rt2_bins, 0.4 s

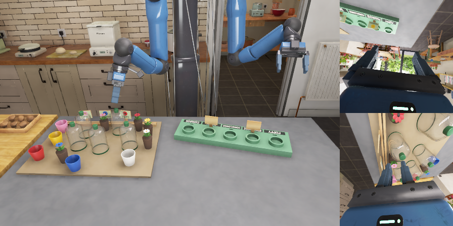R 302 -471 1055, 11 -32 -94, 99 -7 14, 26. L 462 283 1141, 64 -37 -67, 50 87 0, 94. Base. Camera 1232 -470 1487, -84 22 -50, 27 96 -4

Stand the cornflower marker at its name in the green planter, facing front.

0 108 79 110 142 143 93 184 128 128 128 128 128 128 0 128 128 128
